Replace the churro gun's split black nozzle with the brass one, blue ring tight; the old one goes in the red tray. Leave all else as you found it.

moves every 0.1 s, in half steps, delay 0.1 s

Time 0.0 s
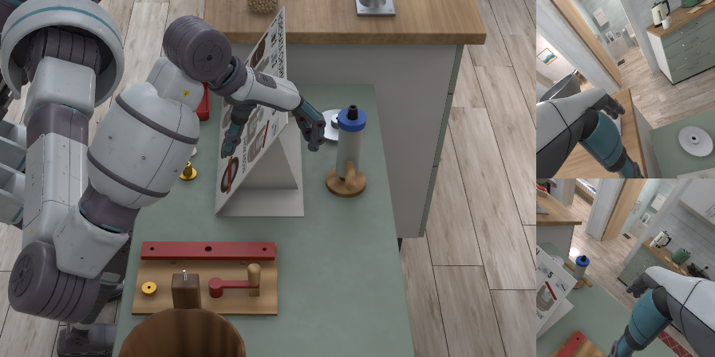C544 R504725504499600500598501519119t521486652i530630654m506630655e418752449 L532726656500600500402500480119t522514652i530370654m506370654e462698754

hold
R503500508504500501500
R509500519512498502500
R515500532521496505500
R518502544527496508500
R521502549532496510500
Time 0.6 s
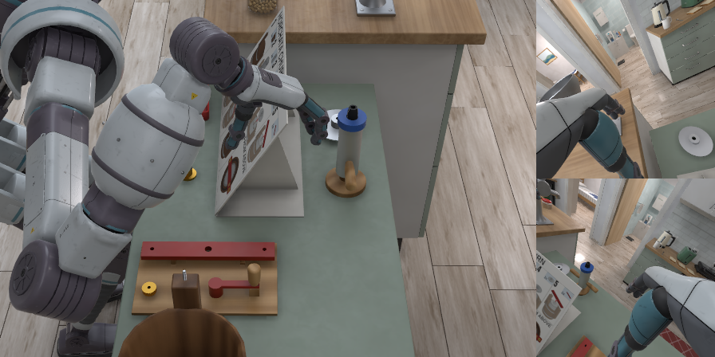C544 R506725510495599513598502522119t521486652i530630654m506630655e419750449 L532726656500600501402500480119t522514652i530370654m506370654e462698754

R522502551534496509500
R519500546531496508500
R516502538525498504500
R510502525517498504500
hold
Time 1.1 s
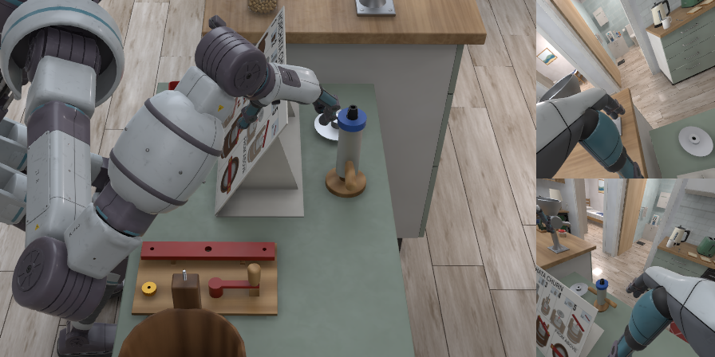C544 R510725522488593535597503525119t521486652i530630654m506630655e420749449 L532726656500600501402500480119t522514652i530370654m506370654e462698754

R500500500504500499500
hold
R500500500
B500499500
B498496499
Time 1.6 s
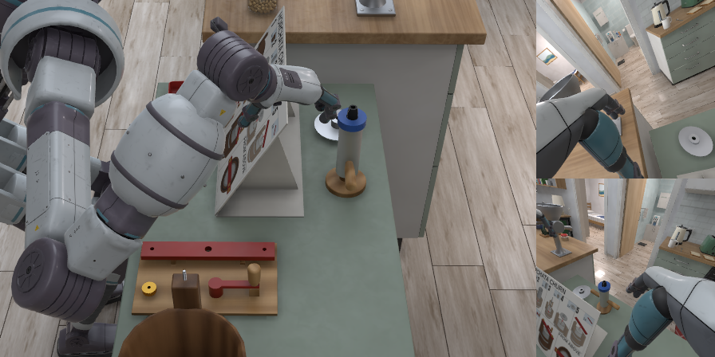C544 R510725522488592537597503525119t521486652i530630654m506630655e420750449 L532726656500600501402500480119t522514652i530370654m506370654e462698754

B496492498
B495487497
B493483496
B492479494
B490475493
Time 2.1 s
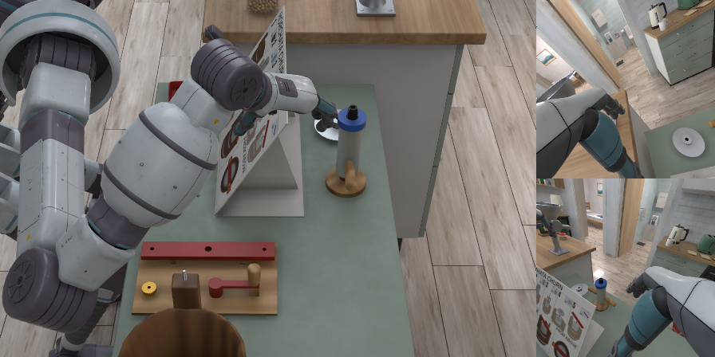C544 R508725515488592537597503524119t521486652i530630654m506630655e418750444 L531727648500600500402500481119t522514652i530370654m506370654e462698748

B489472493
B487469493
B486467492
B485464491
B485463490
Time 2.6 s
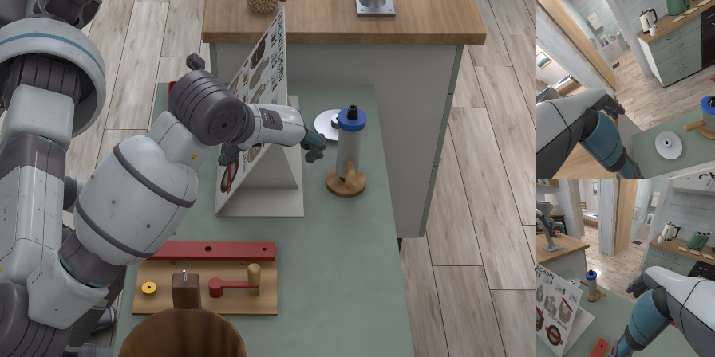C544 R501725492490592537598503521119t521486652i530630654m506630655e408750422 L528726625500600500401500484119t522514652i530370654m506370654e463698725

R500500498 B484461490
B484461490
B484460490
B484461490
B484461491
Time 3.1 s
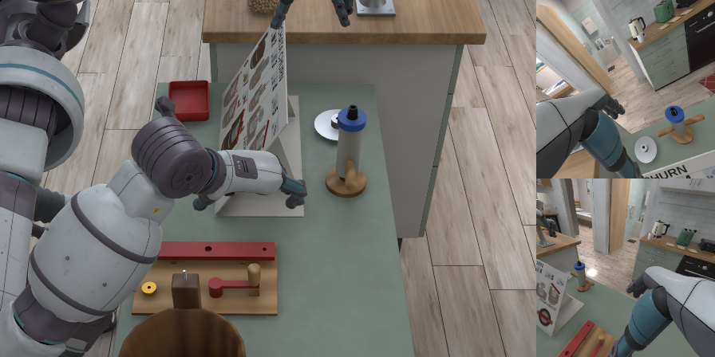C544 R493725465491592538598502518119t521486652i530630654m506630655e397750399 L524726597500600501401500487119t522514652i530370654m506370654e462698700

B484462491
B485464491
B486466491
B487468492
B488471493
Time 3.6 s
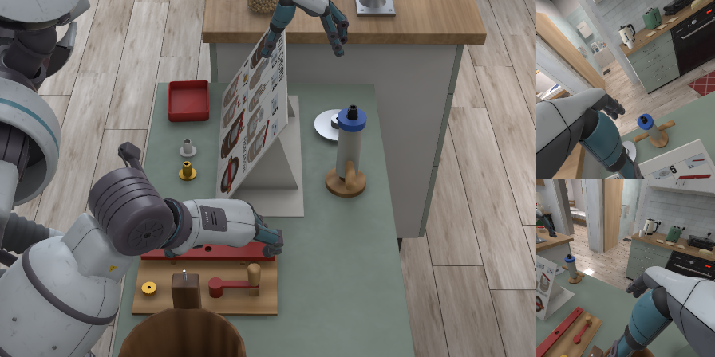C544 R484725441492592538599502514119t521486652i530630654m506630655e386750379 L520726572500600501400500490119t522514652i530370654m506370654e461697677

B490474493
B491478494
B492482495
B494486497
B496490498
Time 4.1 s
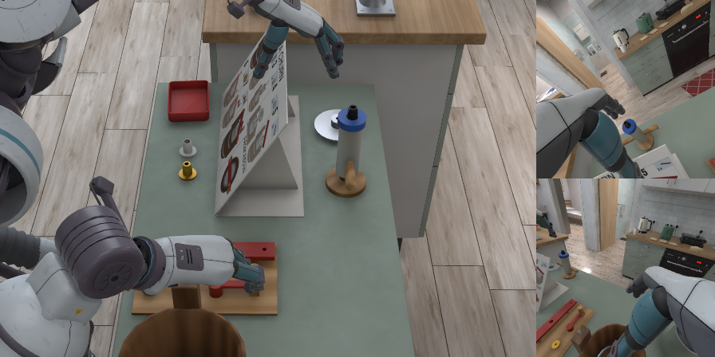C544 R478725427493592538599502513119t521486652i530630654m506630655e379750367 L516726557500600501400500492119t522514652i530370654m506370654e460697664

B498494499
hold
hold
hold
hold
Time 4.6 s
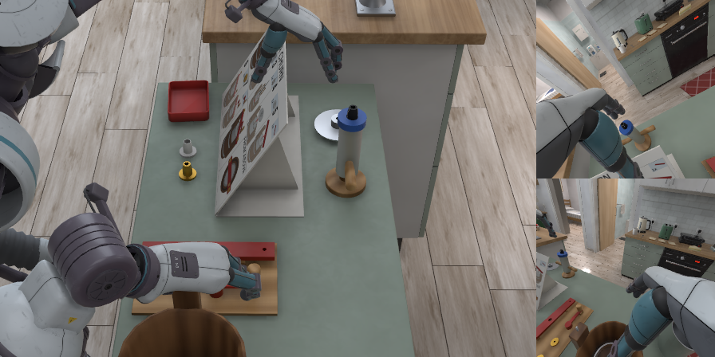C544 R477725426493592538599502512119t521486652i530630654m506630655e378750366 L516727556500600501400500493119t522514652i530370654m506370654e460698662

hold
R510508517502500500500t500501500i500499500m500499500 L504502499500502500500t500499500i500501500m500501500
R524514537506498501500t500504501i500496501m500496500 L508506503498506500500t500496501i500504501m500505500
R539524563510498503500t500507501i500493501m500492500 L513510508498508500500t500493501i500507501m500508500
R552530583512498502500t500510501i500491501m500490500 L516512510500510500500t500490501i500509501m500510500
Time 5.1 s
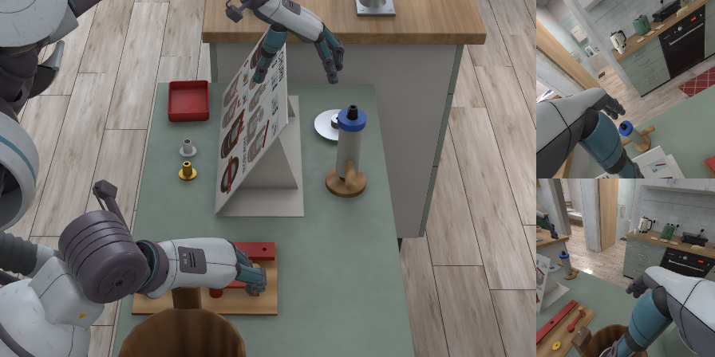C544 R480727431492591540599503513119t521489652i530627654m506628654e379749365 L517727556500600500400500495118t522511652i530373654m506373654e460698663

R560536596514498502500t500511500i500490500m500489500 L520512509500512500500t500489500i500510500m500511500
R563538600516496502500t500511500i500490500m500489500 L523514509500514500500t500489500i500510500m500511500
R563540602516496502500t500501500i500501500m500499500 L526516512500518500500t500495501i500502500m500502500
R564540604516498500500t500515501i500492501m500494500 L530516514498520498500t500477501i500514501m500509500
R564538604518498499500t500503500i500499500m500499500 L535516517498522498500t500497500i500502500m500502500
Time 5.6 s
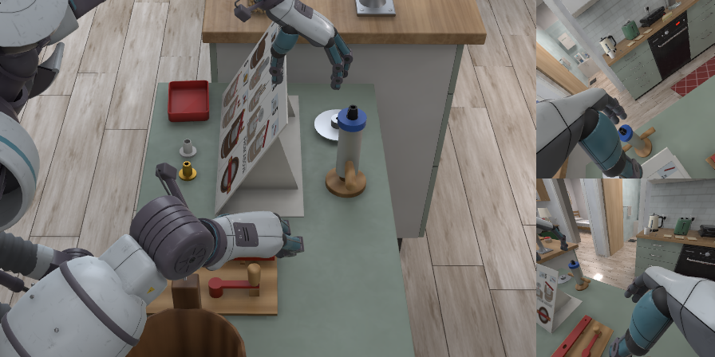C544 R497737459488585552598504517093t522502654i530616655m506616655e390731364 L524731559500600500401500510087t522494654i530387655m506386654e458705667

R564540604518498501500t500504500m500495500 L537518519500524500500i500502499m500503500e490522518
R566540604518498501500i500500499m500497500 L541518516500524500500e492520515
R564540604516498500500i500498500e585418526 L541518516498524498500
R564540604516500500500i500501500m500499500e592428533 L539520517498524498500
R564540604518500501500t501519499i500489500m500494499e601434544 L539520519500524500500t500501500
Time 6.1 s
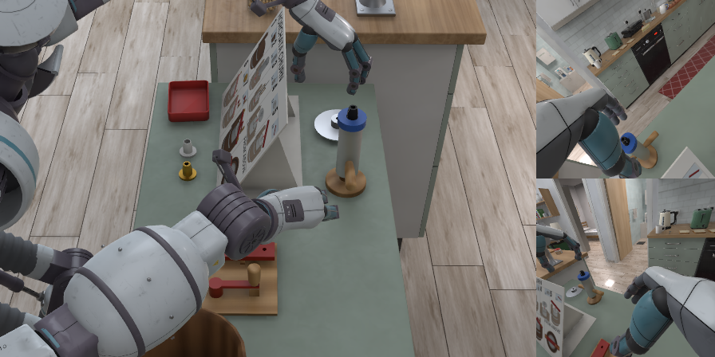C544 R513747487485576563598503520084t522506654i530611655m506610655e411708370 L534736564500600500405500532084t522494653i530389654m506389654e456711671

R566538604518498501500t500500499i500500499m500499500e606444549 L539520517500524500500
R566540604516498502500t500503500i500498500m500499500 L538522515498524500500
R566540604516498502500t499490500i500504500m500503501 L537526515498524498500
R564540604518498501500m500502500 L533528516500524498500
R564540604518500501500 L526530512500522498500
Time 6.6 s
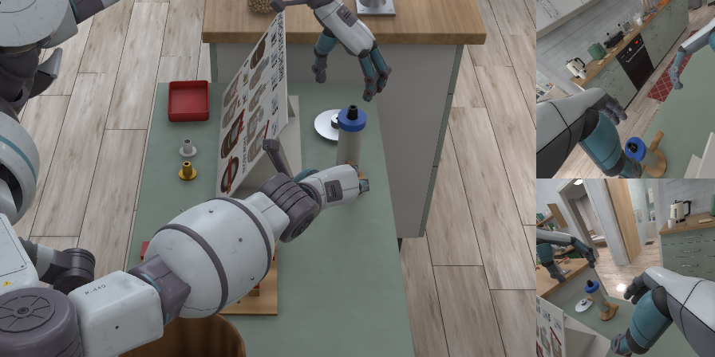C544 R528756511481568571597503523079t521510653i530609655m506609655e434698382 L542742567500600500414500550085t522494653i530389654m506389654e457716671

R564540604516500500500 L523530509498520500500
R566538604516498500500 L517530508498518500500e502518500
R566540604516498502500 L513528506500516500500e497514505
R563538600518500501500 L507524503500514498500
R558534593516500502500 L502520500500512500500
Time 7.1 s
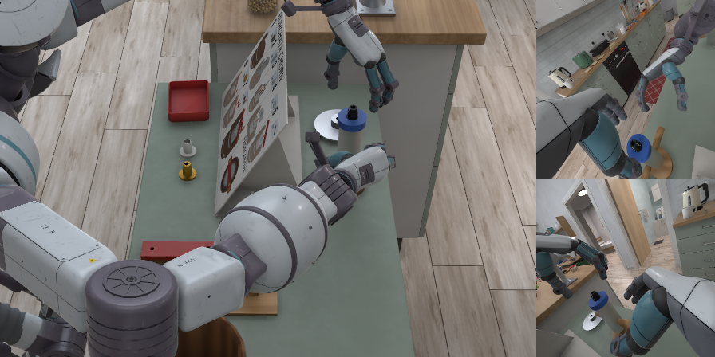C544 R545767541477556580596501526083t521507653i530609655m506610654e465710404 L547749570500600500424500565085t522494653i530389654m506389654e457722671

R545528574512500500500 L500518500500508500500
R534518552510500501500 L502510500500506500500
R518508526 L500506500
hold
hold
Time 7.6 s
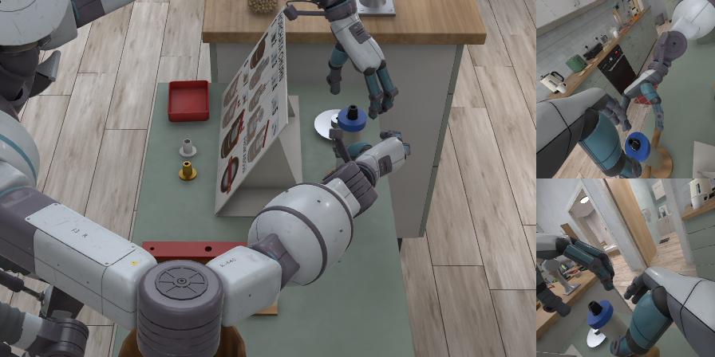C544 R553771553476550583596501527083t521507653i530609655m506610654e473721412 L548752570500600500428500569085t522494653i530389654m506389654e457724671

hold
R500500502
hold
R502500502
R502500502 L500500502
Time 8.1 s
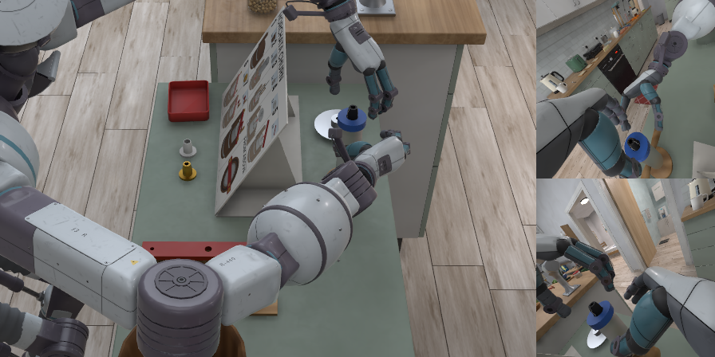C544 R553771553477550583596500527083t521507653i530609655m506610654e473721412 L547752570500600500427500569085t522494653i530389654m506389654e457724671

hold
hold
hold
R495508511t500504500i500498500m500497500 L500500500500524500500t500497500i500505500m500503500
R489514522t500505500i500496500m500495500 L500500500500552500500t500496500i500506500m500505500
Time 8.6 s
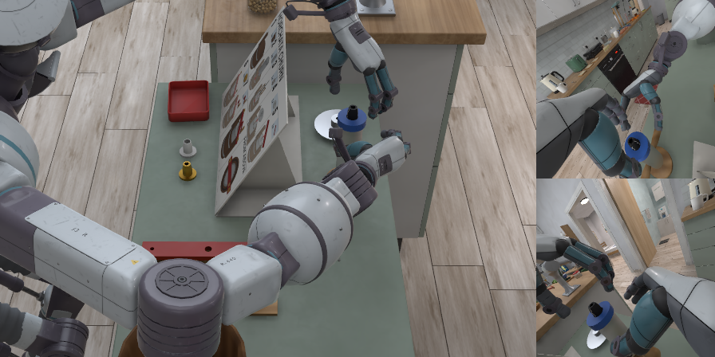C544 R553771553477550583596500527083t521507653i530609655m506610654e473721412 L547752570500600500428500570085t522494653i530389654m506389654e457724671

R488518530t500505500m500495500 L502502500500572500500t500496500
R490516528t500504500i500496500m500495500 L502500500500582500500t500495500i500504500m500502500
R492516525t500504500i500496500m500495500 L502500500500592500500t500482499i500512500m500506499
R490516528t500504500i500496500m500495500 L500500498500600500500t500499500i500500501m500501500
R492518527t500504500i500496500m500495500 L500502498500606500500i500497500
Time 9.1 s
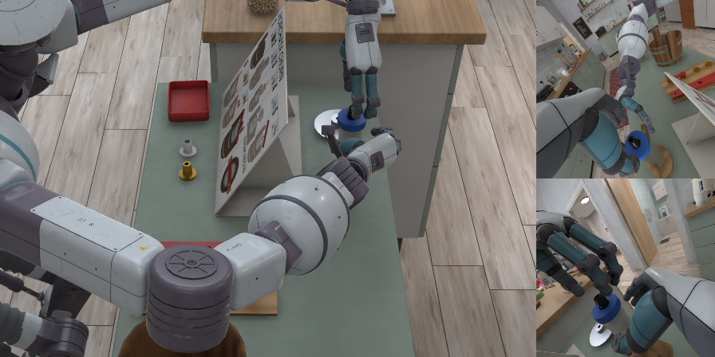C544 R550775561477550583596500527069t521514653i530603655m506602654e476719417 L547752570500600500491500600063t522482653i530401654m506396654e464731663

R494516527t500504500i500495500m500495500 L502500498500610500500e566490396
R493514521t500504500i500495500m500495500 L502500498502612500500e563470390
R494508515t500504500i500495500m500495500 L499500496504614499500e552430396
R497504508t500504500i500495500m500495500 L499498494504604499500e535402410
R499502504t500504500i500495500m500495500 L499494496504582499500e518388431
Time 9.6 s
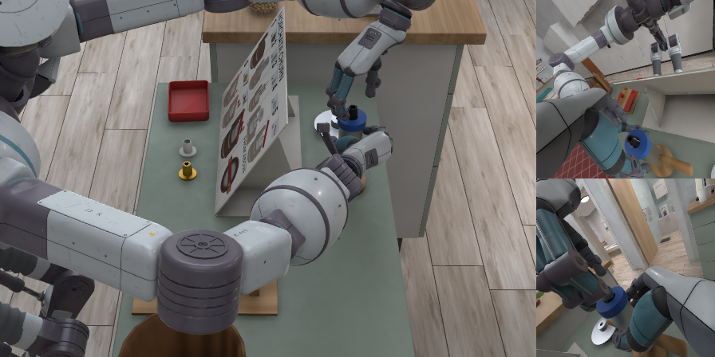C544 R548779566477550583596500527056t521519653i530597655m506595654e479716422 L548753570501600498579501562074t522489653i530395654m506395654e479727639

Rt500504500i500494500m500495500 L500496498504564499500e506382443
Rt500504500i500494500m500495500 L500498502504556499500e499378439
Rt500504500i500494500m499500500 L500498500502558500500e494380430
Rt500499500i500494500m500501500 L500500500502564498500e489392427
Rt500507499i500495499m500497499 L500498500502568498500e485402425
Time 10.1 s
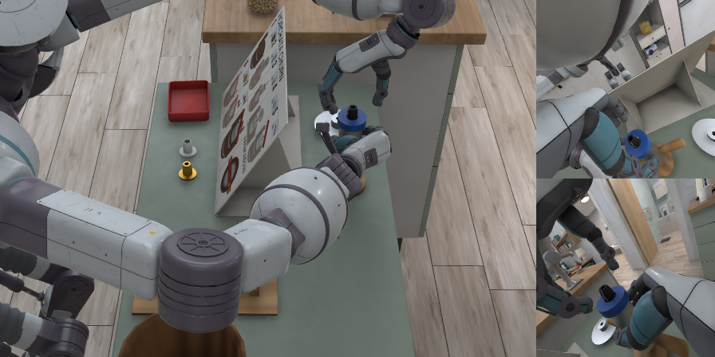C544 R548779567477550583596500527047t522523653i530589655m506591655e480716423 L548753570500600499600500501074t522489653i530395654m506395654e480692619

Rt502527494i500483495m501490497 L498500500502566498500e489428439
Rt504545485i500472490m500484495 L500500500502556500500e488458461
Rt505550481i500468488m500483494 L500504502502540500500
Rt505550480i499467488m500482494 L501516504502520500500
Rt505550481m501481494 L501524504e504518514
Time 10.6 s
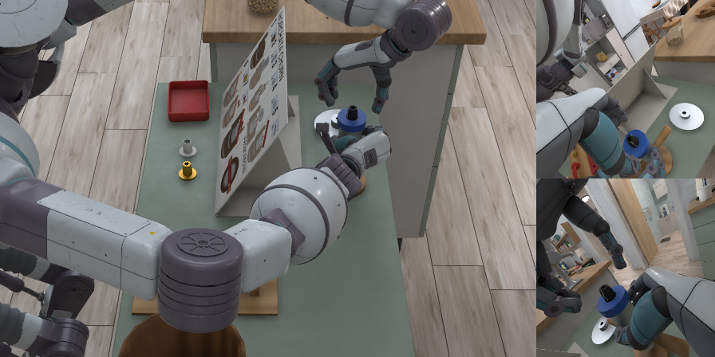C544 R548779566477550583596500527042t522526653i531587654m506589654e480716423 L547753570499600499592500461074t522489653i530395654m506395654e478682610

L501530504e509528517
R500504500 L501528504e507528517
R500514500 L500524500
R500520500 L500514500
R500520500 L500506500
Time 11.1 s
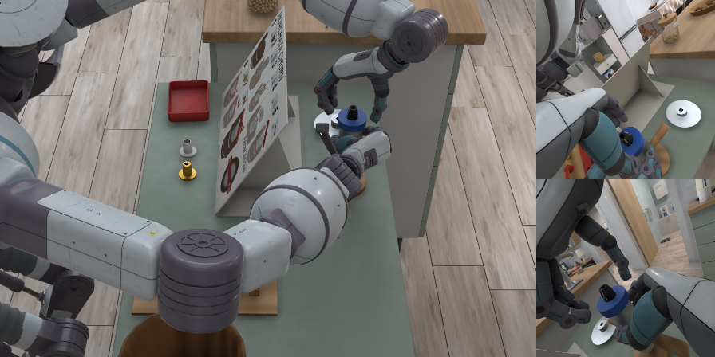C544 R548779567477550584596499527042t523526653i529587654m506588654e480717423 L547759571500600500592500460074t522489653i530395654m506395654e480688613

hold
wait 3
L504502499
hold
hold
L504502501
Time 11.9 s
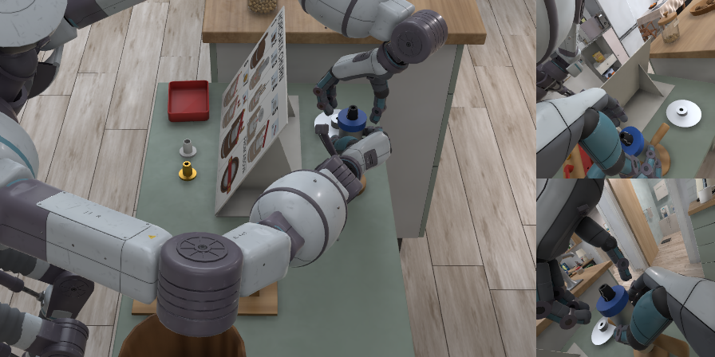C544 R548779566477550584596499527041t523526653i530587654m506588654e480718423 L547760571500600500592500460074t522489653i530395654m506395654e480688613

hold
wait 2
L504504499e497486490
Le491472481
Rt502550480 Le488462473
Le490464471
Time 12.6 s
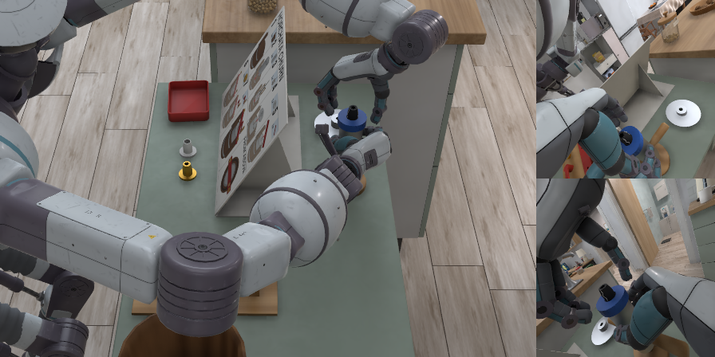C544 R548779566477550584596499527041t523526653i530587654m506588654e480718423 L547760571500600500592500460074t522489653i530395654m506395654e479684610

Rt504550480 L502500500e489464469
L502504500t500497500i500503500m500503500e491474477
L498508502t500495500i500506500m500505500e495490497
L498514502500498500500e500506512
L501522504t500496500i500505500m500505500e505518518
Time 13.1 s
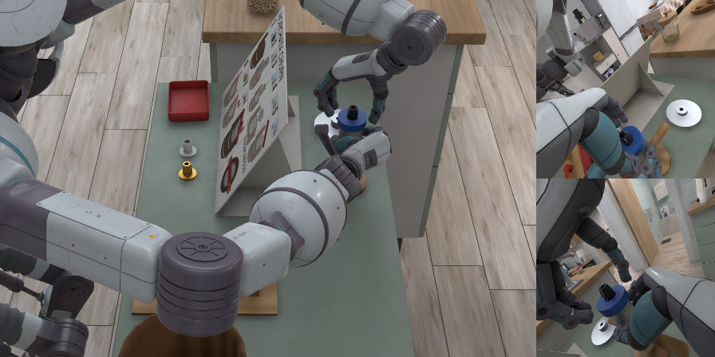C544 R548779566477550584596499527041t523526653i530587654m506588654e480718423 L547760571500600500592500460067t522486653i530399654m506398655e478678606

L502522502500496500500t500496500i500505500m500505500e507522517
L504518501i500505500m500505500e506520515
L502516500t500501500i500505500m500505500e506520513
L502510500500498500500i500505500m500505500e504516514
L502506500500488500500i500505500m500505500e507526519
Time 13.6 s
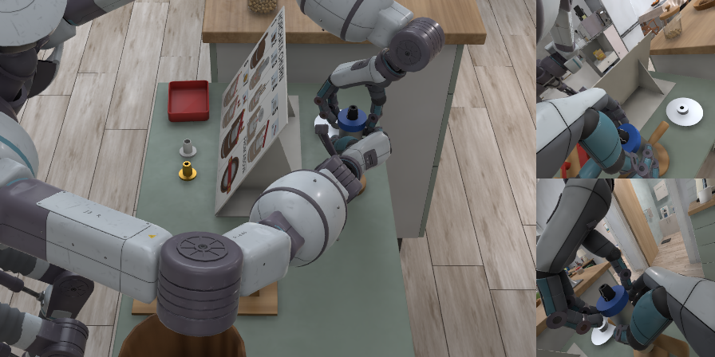C544 R548779566477550584596499527041t523526653i530587654m506588654e480718423 L547765571500600500593500462057t522484653i530407654m506406655e479684610

L502502502500466500500i500504500m500505500e509544537
L502504502498440502500i500499500m500505500
L502502502498414502500t500499500i500501500m499500500e497528551
R498518500 L502502500498396502500t501483498i500510498m500505498
L502502500498390500500t502463492i500523494m500511496e480526596
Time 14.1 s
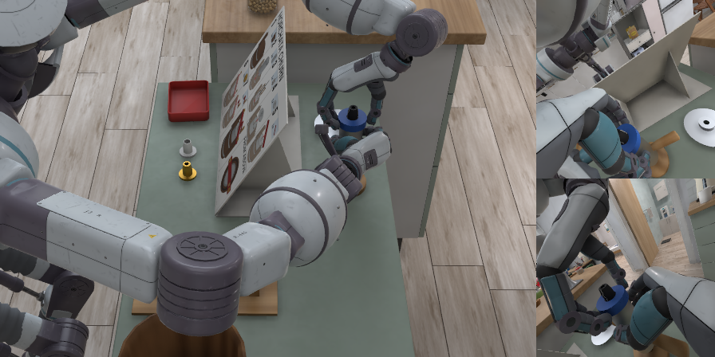C544 R548779566477550584596499527041t523526653i530587654m506588654e480718423 L546765571500600501599500511056t522484653i530408655m506409655e480692618

L502502502498390500500t505448484i499533490m501518494e469540620
L502500502496390501500e462548629
L502498500496388501500t506448483i499534489m501520494
L504498499496386501500t506449483
L504498499496388501500i499535489
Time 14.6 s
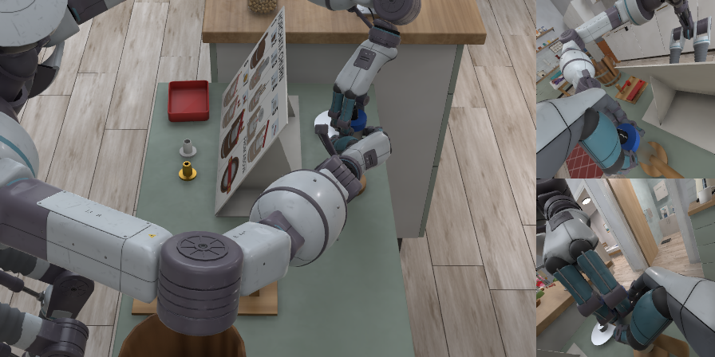C544 R548779567477550584596499527041t523526653i530587654m506588654e480718423 L546765570499600502536499593049t521480653i531410654m505409654e468698651

L504498499498392498500e427450579
L504498499498396498500e431424552
L504498499498406498500
L504500499498414498500e449396495
L502500500500424498500
